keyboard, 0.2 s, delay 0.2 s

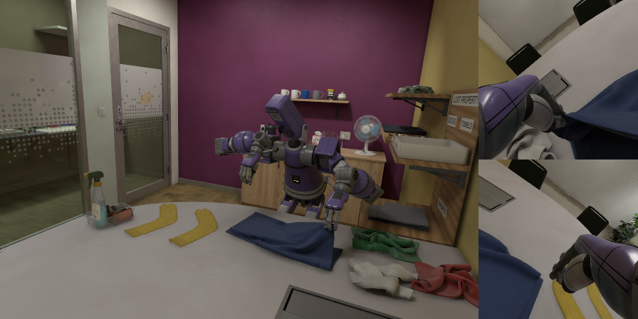R 64 399 1285, -7 99 -10, -55 -12 -82, 0, tips 14 55 116, 22 49 125, 4 50 124, -12 51 122. L 361 480 1021, -9 99 -13, 55 16 82, 0, tips 15 -40 125, 22 -52 126, 6 -50 126, -13 -47 122. Base. Camera 617, 1 22 97, 100 -4 0

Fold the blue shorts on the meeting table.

R> a15 r21 s22 k1 j1 thumb -1 -1 -1 index 1 1 0 L> a10 r12 s16 k1
